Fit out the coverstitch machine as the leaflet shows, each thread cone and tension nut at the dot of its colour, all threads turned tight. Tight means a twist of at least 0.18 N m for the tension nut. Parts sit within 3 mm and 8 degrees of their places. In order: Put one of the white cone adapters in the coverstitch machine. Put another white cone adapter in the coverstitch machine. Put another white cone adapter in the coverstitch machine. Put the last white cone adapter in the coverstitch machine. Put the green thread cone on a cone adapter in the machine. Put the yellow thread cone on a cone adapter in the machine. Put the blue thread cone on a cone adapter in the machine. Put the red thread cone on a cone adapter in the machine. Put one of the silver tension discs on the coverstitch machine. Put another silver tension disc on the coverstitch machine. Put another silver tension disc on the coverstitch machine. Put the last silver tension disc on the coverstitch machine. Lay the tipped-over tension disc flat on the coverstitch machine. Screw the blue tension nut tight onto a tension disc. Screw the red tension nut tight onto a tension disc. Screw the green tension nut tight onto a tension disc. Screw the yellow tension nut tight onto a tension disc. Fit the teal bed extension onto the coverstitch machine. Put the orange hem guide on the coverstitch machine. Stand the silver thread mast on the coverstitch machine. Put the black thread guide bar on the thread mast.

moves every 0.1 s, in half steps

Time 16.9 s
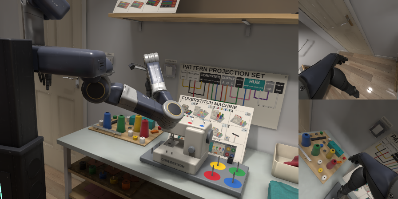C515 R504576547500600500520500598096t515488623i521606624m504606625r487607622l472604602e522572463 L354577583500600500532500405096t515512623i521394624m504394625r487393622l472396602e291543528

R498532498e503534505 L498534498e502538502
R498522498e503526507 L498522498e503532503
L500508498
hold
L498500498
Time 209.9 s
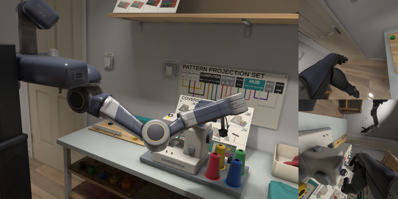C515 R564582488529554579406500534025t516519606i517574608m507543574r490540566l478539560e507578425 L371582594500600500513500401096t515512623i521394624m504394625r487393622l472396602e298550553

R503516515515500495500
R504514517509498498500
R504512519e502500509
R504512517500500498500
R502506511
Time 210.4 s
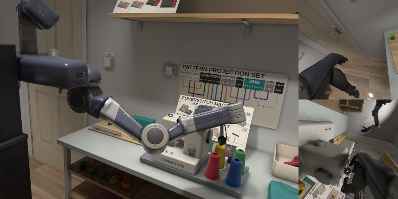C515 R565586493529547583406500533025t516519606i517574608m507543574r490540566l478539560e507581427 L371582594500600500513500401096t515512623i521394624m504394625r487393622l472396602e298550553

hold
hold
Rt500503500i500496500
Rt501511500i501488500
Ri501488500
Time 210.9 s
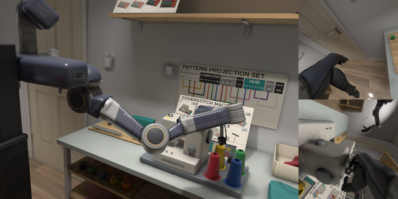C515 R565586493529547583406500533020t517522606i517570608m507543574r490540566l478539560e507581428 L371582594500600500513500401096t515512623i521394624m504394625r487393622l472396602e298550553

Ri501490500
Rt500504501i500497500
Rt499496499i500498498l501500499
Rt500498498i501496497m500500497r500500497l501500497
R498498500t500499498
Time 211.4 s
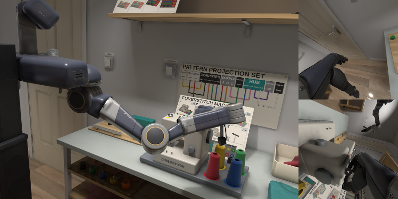C515 R565586493530547583406500533013t517525606i518563607m507543573r490540565l479539559e507581428 L371582594500600500513500401096t515512623i521394624m504394625r487393622l472396602e298550553

Rt501504499i501495499m500500497r500500497
Rm500500497r500500497l501500497
Rt500504499m500500497
Ri501494498m500500497r500500497
Rm500500497r500501497l500500498
Rm500500497l500500498
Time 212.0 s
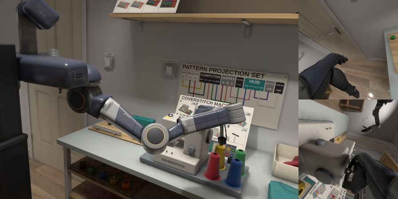C515 R566586493529547583406500533010t517528606i518562608m507543567r490541559l479539554e507581428 L371582594500600500513500401096t515512623i521394624m504394625r487393622l472396602e298550553

hold
Rm500500497r500501498l500501498
R497494497
R495488495
R495484493m500501499r500501498l500501499
R495486493
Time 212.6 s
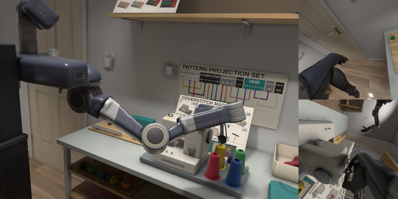C515 R565585493530547583406500533010t518528606i518562608m507543563r490542557l479540552e507581427 L371582594500600500513500401096t515512623i521394624m504394625r487393622l472396602e298550553

R497490495
hold
hold
hold
R496492499499504504500
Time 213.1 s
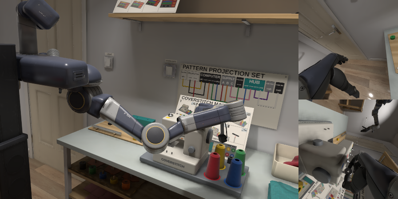C515 R565583492530547583406500534011t518528606i518562608m507544563r490542556l478541551e507580427 L371582594500600500513500401096t515512623i521394624m504394625r487393622l472396602e298550553

R497486497496508509500
R495484495494512517500
R493482492491518523500
R494484490490520525500
R492488490490520526500
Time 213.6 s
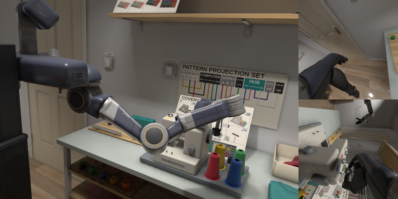C515 R564580490531559574413485548011t518528606i518562608m507544563r490542556l478541551e506580425 L371582594500600500513500401096t515512623i521394624m504394625r487393622l472396602e298550553

R494490490490522528500
R496490491488522526500e497490485
R495486493488520526500
R497484497490520526500
R500484500490522526500
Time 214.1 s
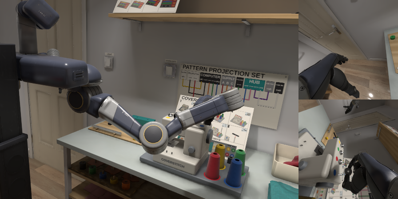C515 R564578488527575561431471567011t518528606i518562608m507544563r490542556l478541551e506578422 L370582594500600500513500401096t515512623i521394624m504394625r487393622l472396602e298550553

R502486500490522526500
R502486500490520526500
R502486502490520528500
R503488505488522528500
R505490505488522526500
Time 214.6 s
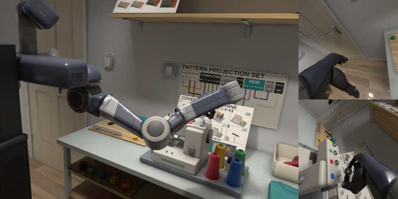C515 R565575489517587547456464582011t517528606i518562608m507544563r490542556l478541551e507573422 L371582594500600500513500401096t515512623i521394624m504394625r487393622l472396602e298550553

R505490507490520526500
R505492507490520526500e507478504
R507496508488522526500e507478504
R507498508490522526500e507484508
R505502507490520526500e508484510
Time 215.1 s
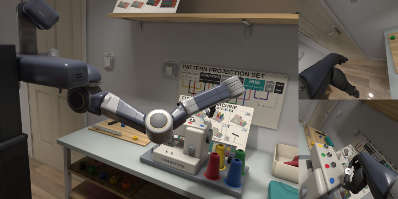C515 R567575491501593536483465592011t517528606i518562608m507544563r490542556l478541551e509568424 L371582594500600500513500401096t515512623i521394624m504394625r487393622l472396602e298550553

R505504507488520526500
R505506507488522526500
R505504507490522526500
R503506507490520526500
R501508504488520526500
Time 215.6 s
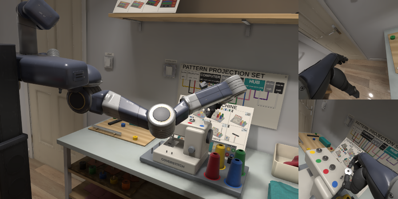C515 R568577493482595527511475596011t517528606i518562608m507544563r490542556l478541551e511564427 L371582594500600500513500401096t515512623i521394624m504394625r487393622l472396602e298550553

R499508504488522526500
R496508501490522525500
R494510499490520525500
R494512499490520526500
R496512499490520526500
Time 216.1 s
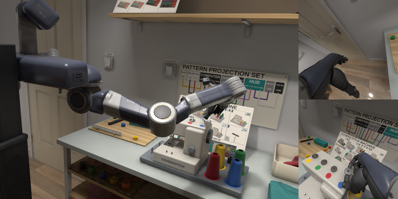C515 R567580493465591523533489594011t517528606i518562608m507544563r490542556l478541551e512563429 L371582594500600500513500401096t515512623i521394624m504394625r487393622l472396602e298550553

R497514497489518522500
R497512497492514517500
R496508499495508511500
R496504499
hold
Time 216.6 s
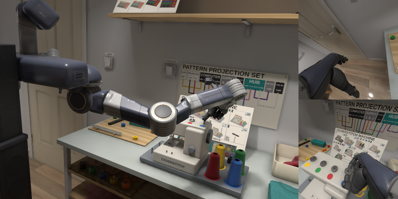C515 R566583493455586522544500590011t517528606i518562608m507544563r490542556l478541551e512563430 L371582594500600500513500401096t515512623i521394624m504394625r487393622l472396602e298550553

R497498497500500500500
hold
R498498500
Re500494500
hold
hold
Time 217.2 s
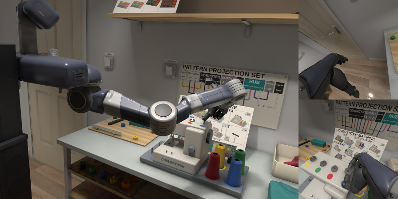C515 R566583493455586522544500590011t517528606i518562608m507544563r490542556l478541551e512563429 L371582594500600500513500401096t515512623i521394624m504394625r487393622l472396602e298550553

hold
hold
R496502499498500498500
R496506499499500496500
R498508500497500495500
R498508500497500495500t501502499i501493497m500501500r499501500l500501500
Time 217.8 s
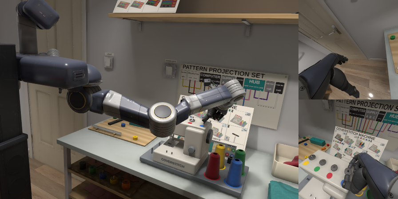C515 R566585493457588521544500590011t517528606i518562608m507544563r490542556l478541551e512564429 L371582594500600500513500401096t515512623i521394624m504394625r487393622l472396602e298550553

R496508499
R497510497
R498510498
R498510500
R498508500
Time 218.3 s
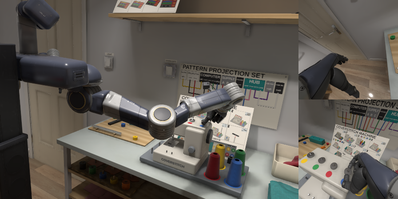C515 R566588493458588520544500590011t519528607i518562608m507545563r489543556l478542551e512566428 L371582594500600500513500401096t515512623i521394624m504394625r487393622l472396602e298550553

R498508500t500501499i501496498
R497506497t500501500i500499500
R497502497t500499500i500501500
Rt500497500i500503500
Rt500495501i500504500
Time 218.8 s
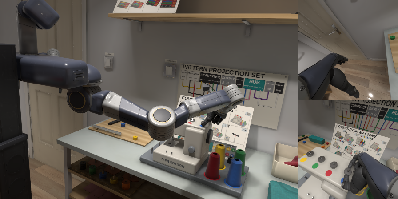C515 R566589493458588520544500590014t519526607i518565609m507545563r489543556l478542551e511566428 L370582594500600500513500401096t515512623i521394624m504394625r487393622l472396602e298550553

Rt499493501i499508499m500499502r500499501l500499501
Rt498495499i498509499m500499505r500500503l500500503
Rt498498499m500498507r500499505l500499504
Rt498500499i499502500m500499507r501497505l501498506
R498492500m500500506r500498506
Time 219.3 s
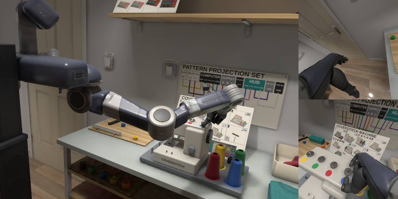C515 R566590493458588520544500590023t517521607i516573607m507543570r490542561l478541555e511566428 L371582594500600500513500401096t515512623i521394624m504394625r487393622l472396602e298550553

R498476500l501500502
R493460503l500500502
R488448510m500500501r500500502e502470498
R482446515e504472501
R482458515l501500501
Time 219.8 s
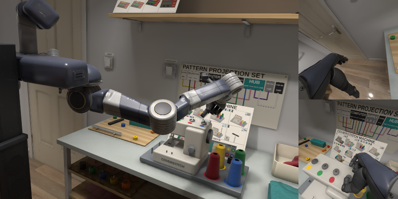C515 R564578495458588520544500590022t516521606i516573608m507544574r490540566l478540559e512561428 L370582594500600500513500401096t515512623i521394624m504394625r487393622l472396602e298550553

R485474513
R492486507
hold
Rl500499500
hold
Ri500500501m500500501
Rt501497506i500505508m499500508
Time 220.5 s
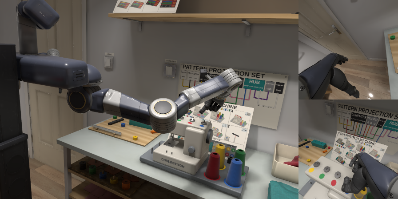C515 R563576497458588520544500590022t516521606i516573608m507544574r490540566l478539560e512560429 L371582594500600500513500401096t515512623i521394624m504394625r487393622l472396602e298550553

Rt501486515i501517516m498508528
Rt501475517i504527515m498535546
Rt499472510i505526507m500557541
Ri506515501m501548524
Rt498491499i504506499m502530504
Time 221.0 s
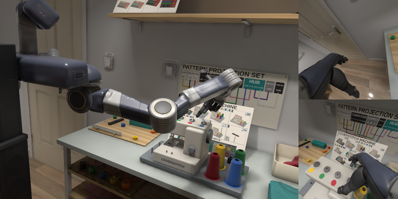C515 R563576497458588520544500590092t517492624i521605624m505592626r490540566l478539560e512560429 L371582594500600500513500401096t515512623i521394624m504394625r487393622l472396602e298550553

Rt499496499m501514500
hold
hold
hold
hold
R488480508t500508502i500494502m500497500
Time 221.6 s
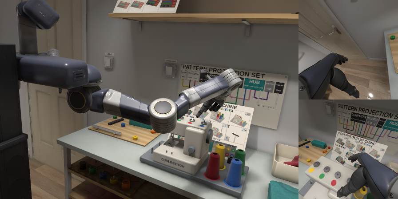C515 R563576497458588520544500590096t515488623i523606624m506606626r490540566l478539560e512560429 L371582594500600500513500401096t515512623i521394624m504394625r487393622l472396602e298550553

R476464523t500517502i500484502m500488500
R457472548498500498500t500517501i500485501
R440488569499500496500t500512500m500489500e500508500
R432504577497498495500t499510500i500492499m500489500e500510502
R429514579497498493500t499514500i500489500m500488500e502514509
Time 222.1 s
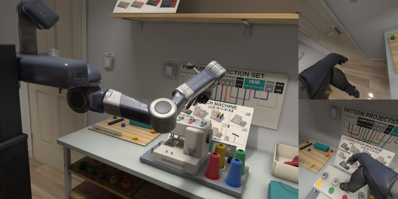C515 R551572511460590518543501590068t515507624i523589625m506591626r490540566l478539560e512560429 L370582594500600500513500401096t515512623i521394624m504394625r487393622l472396602e298550553

R429518579498498491500t500508500i500489500m500488500e504518517
R429520579498496491500i500489500m500488500e505512522
R430522577498496491500t500502500i500495500m500495500e508504528
R428522576498496491500i500496500m500494500e509500533
R428522576496496489500t500503500
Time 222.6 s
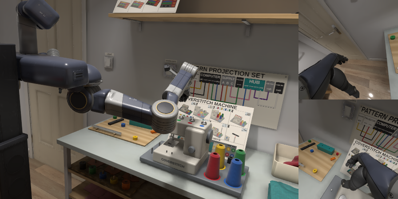C515 R532578533467593515540500592045t515517625i523575626m506577626r490540566l478539560e514563435 L370582594500600500513500401096t515512623i521394624m504394625r487393622l472396602e298550553

R428522574496496489500t500501500m500498500
R428524574496496489500t501506499i500496499m500497499r500500499l501501499
R428528574496496489500t500502500i501500500m500499500r500500501l501500500e508490555
R428528574497496487500r500500501e507486563
R429530572497496487500r500500501e503488568
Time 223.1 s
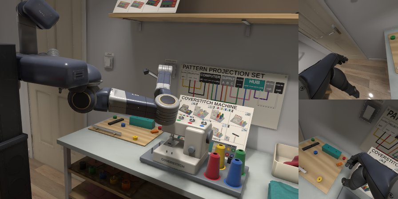C515 R512586555477597509536500593038t515520624i524573625m506573625r490540566l479539559e517560450 L370582594500600500513500401096t515512623i521394624m504394625r487393622l472396602e298550553

R429534572496496489500e500488576
R431536573496496489500e495492579
R431536573497496487500e490492584
R431538571497496487500e483492586
R433540569496496489500
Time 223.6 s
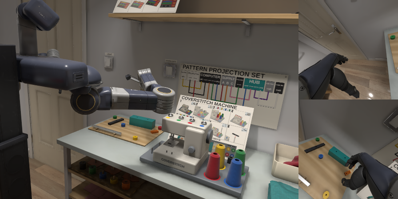C515 R493597575488599504532500595039t515520625i524574626m506573626r490540566l479539560e514558473 L370583594500600500513500401096t515512623i521394624m504394625r487393622l472396602e298550553

R433542569498496491500
R434546567498496491500
R436548568498498489500e454506586
R436552566498498491500e450510579
R439556562497498493500e445516574
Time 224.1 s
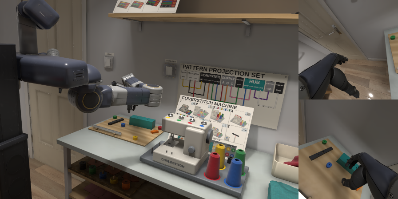C515 R477608593496600501529500596039t515520625i524574626m506573626r490540566l479539560e503560497 L370582594500600500513500401096t515512623i521394624m504394625r487393622l472396602e298550553

R447562556499498494500
R455564547
R471558530500500498500
R487546512
R498524502
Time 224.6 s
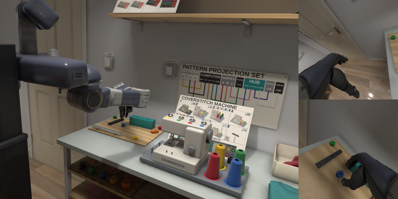C515 R465626606500600499528501596039t515520625i524574626m506573626r490540566l479539560e491567509 L370582594500600500513500401096t515512623i521394624m504394625r487393622l472396602e298550553

hold
hold
hold
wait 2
R503498497
hold
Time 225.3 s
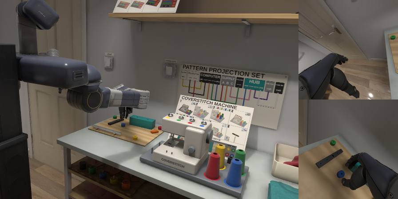C515 R465627606500600500528500596039t515520625i524574626m506573626r490540566l479539560e491568509 L370582594500600500513500401096t515512623i521394624m504394625r487393622l472396602e298550553

hold
hold
R500522498
R500546498t500505500i500495500m500495500e491518502
R498552498t500513500i500487500m500487500
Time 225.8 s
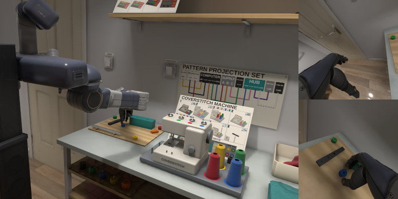C515 R465632606500600500528500596038t515521625i524573626m506573626r490540566l479539560e490570509 L370582594500600500513500401096t515512623i521394624m504394625r487393622l472396602e298550553

R498542498
R500524498t500504499i499498499m500498499r500500499
R501508496t501509497i499498498m500498498r500500498l500501498
Rt502516495i498495498m500496497r500500497l500500497
Rt502516495i499492498m500493497r500500497
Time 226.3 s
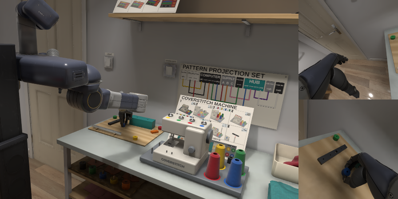C515 R465638606500600500528500596022t515529624i524566625m506565625r490540565l479539558e489573509 L370582594500600500513500401096t515512623i521394624m504394625r487393622l472396602e298550553

Rr500500497l501500497
Rt501515496i499491498m500493498r500500497
Rr500500497l501501498
Rr500500497l500500498
R501498496
R504482493r500501497l500500498
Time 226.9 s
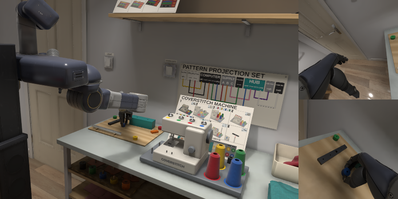C515 R465638606500600500528500596021t515529624i524565625m506565625r490540560l479540554e489573509 L370582594500600500513500401096t515512623i521394624m504394625r487393622l472396602e298550553

R509464488
R519450478500498500500
R528446465r500501498l500501499e537472471
R542442450500496500500e549470455
R555440438500494500500e557472437
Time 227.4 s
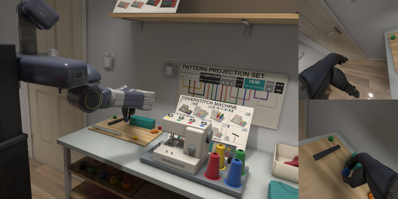C515 R472625599500600500526500596021t515529624i524566625m506565625r490541557l478540552e498566501 L370582594500600500513500401096t515512623i521394624m504394625r487393622l472396602e298550553

R562444432500494500500r499502499l500501499e554476430
R563448428500494500500e549480425
R561448428500492502500e544478420
R561448428498492502500
R563448430498492500500
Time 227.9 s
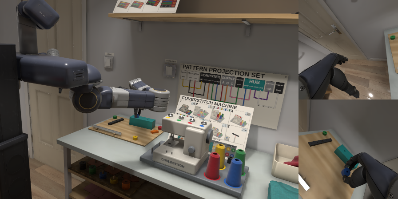C515 R489611579500600500520500598021t515529624i524566625m506565625r490543556l478541551e512560479 L370582594500600500513500401096t515512623i521394624m504394625r487393622l472396602e298550553

R563450430500492500500
R563450430500490500500e518488420
R563448430500490500500e514484427
R563450430500490502500e509484430
R563450430498490502500
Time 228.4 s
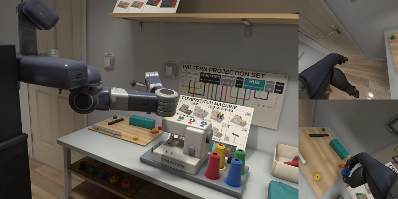C515 R507597560500600500511500599021t515529624i524566625m506565625r490543556l478541551e517556457 L370583594500600500513500401096t515512623i521394624m504394625r487393622l472396602e298551553

R565448430498490500500
R563454428500490500500
R564456426500490500500e495496448
R564458426500490500500e494492454
R565462426500492500500e493494457
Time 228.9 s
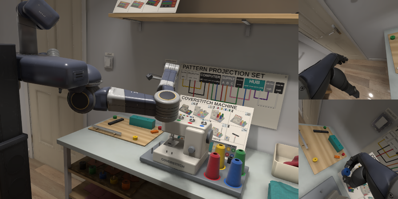C515 R525584540500600501502499600021t515529624i524566625m506565625r490543556l478541551e516555441 L370582594500600500513500401096t515512623i521394624m504394625r487393622l472396602e298550553

R566466424498492500500
R566468423498492500500
R565472420500492500500
R565478420500492500500e495492476
R565480420498492500500e494486482 Le502498500
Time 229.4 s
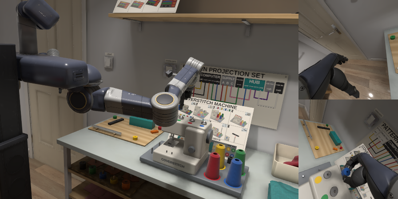C515 R544576519500600501494499600021t515529624i524566625m506565625r490543556l478541551e513555431 L370582594500600500513500401096t515512623i521394624m504394625r487393622l472396602e298550553

R565484418498494500500e495490487
R565490418500494500500e496492491
R565496420e499486496
R560502425498498500500
R543510444
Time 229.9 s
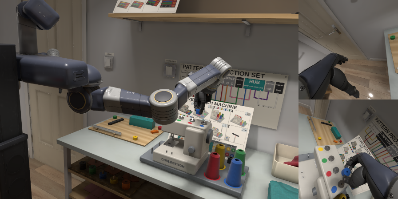C515 R563574497499600500489500599021t515529624i524566625m506565625r490543556l478541551e513552429 L370582594500600500513500401096t515512623i521394624m504394625r487393622l472396602e298549553

R526516465
R510510482
R501502494500500498500
hold
hold
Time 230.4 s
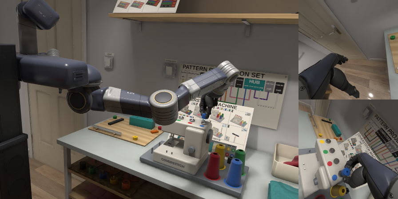C515 R567577492500600500489500599021t515529624i524566625m506565625r490543556l478541551e513553429 L370582594500600500513500401096t515512623i521394624m504394625r487393622l472396602e298549553

hold
hold
R496498501
R494498501
hold
hold
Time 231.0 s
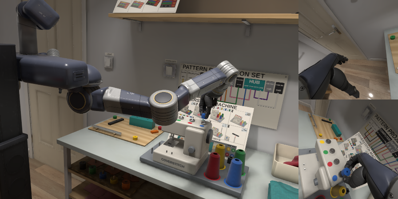C515 R566577492500600500489500599021t515529624i524566625m506565625r490543556l478541551e512553428 L371582594500600500513500401096t515512623i521394624m504394625r487393622l472396602e298549553

Rt500515496
hold
R498504500
R500514500
R500520500
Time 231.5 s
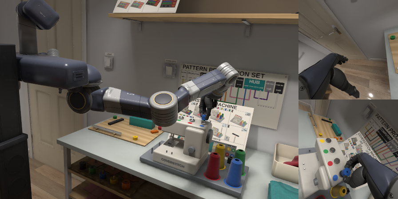C515 R567578492500600500489500599021t514529624i524565625m506565625r490543556l478541551e513554429 L370582594500600500513500401096t515512623i521394624m504394625r487393622l472396602e298549553

R498518500
R497514497500520500500
R498506498500556500500e479508448
R499502496500580500500
R499502496500588500500t503516495m500494498
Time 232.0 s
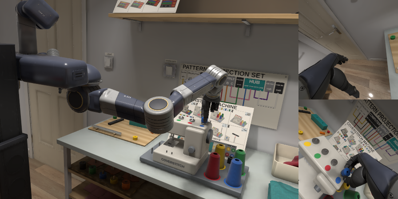C515 R566581492500600500533500594021t513529624i524565625m506565625r490543556l478541551e508556419 L370582594500600500513500401096t515512623i521394624m504394625r487393622l472396602e298549553

R499502496500588500500e477484456
R499502496500588500500
R500502498500568500500t501508498i499496499m500497499e487466483
R504502501500534498500t499500500i500499500m500499500
R505502503t499499500i500501500m500502500
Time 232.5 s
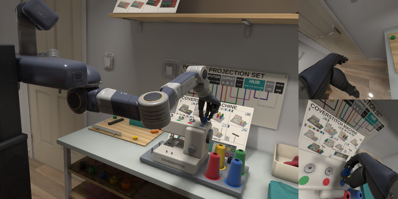C515 R567581492501600500578500562023t513527624i524565625m506564625r490543556l478541551e504550413 L370582594500600500513500401096t515512623i521394624m504394625r487393622l472396602e298550553

R509502504t500498500i500503500m500503500
R509502506t500498500i500505500m500505500
R508502508t500495499i500508500m500508500r500499502l500499501
R504502511500498500500t501497499r501497503l501497503
R498500518500494500500t502499499r500499505l501498505
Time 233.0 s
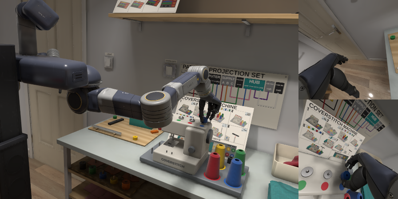C515 R568582495500600500578500563043t512516624i524573625m506573625r490541558l478539553e506550415 L370582594500600500513500401096t515512623i521394624m504394625r487393622l472396602e298550553

R497500524500492500500t503502500i499502500r500499503
R500498527500492500500t504505500r500501505
R507498524502492500500t504508500r500499505l500501503
R516498518502492498500t503510500r500499505
R525498508500492498500t501511499l500500502
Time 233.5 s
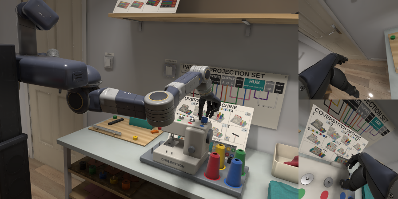C515 R569582501500600500573500568046t519514625i524574625m506574625r490540565l478540558e509551420 L370582594500600500513500401096t515512623i521394624m504394625r487393622l472396602e298550553

R528500496500492500500t498511499l500500501
R522500482500490500500t495508499l500500501
R518498473500490498500t492505499l501500501e500500498
R509498469500492500500t491499500
R497502467500492500500t491494501
